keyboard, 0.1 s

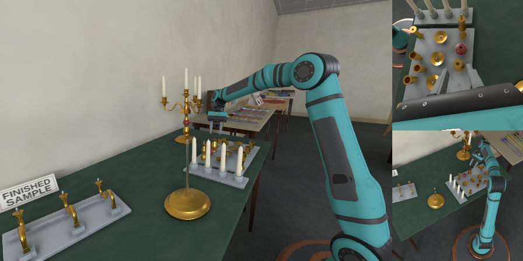R 115 294 985, -13 81 -57, -97 0 23, 42. Base. Camera 411, 0 28 96, 100 -1 0

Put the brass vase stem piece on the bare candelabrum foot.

> a2 f8 s5
